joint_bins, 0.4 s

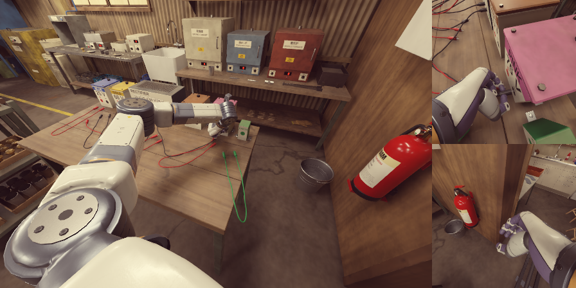R joints 113 66 -89 126 -115 95 -58, 525 -289 303, 42 28 -86, 55 -84 0, 22, tips 15 29 124, 21 65 126, 4 65 125, -12 66 122, -28 68 109. L joints 82 53 -96 80 -126 79 -23, 657 446 36, 55 -8 -83, 32 -90 30, 0, tips 16 -35 106, 18 -57 108, 6 -45 63, -10 -43 56, -22 -42 51. Torso joints 664. Base. Head 39 41. Camera 115 53 543, 59 47 -66, 62 -78 0

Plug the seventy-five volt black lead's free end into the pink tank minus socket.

128 127 128 127 128 128 128 57 128 128 128 128 128 128 128 128 128 128 128 128 128 128 128 128 121 129 113 130 125 121 0 128 128 128 128 128 128 128 128 128 128 128 128 128 128 128 128 128 128 128 128 128
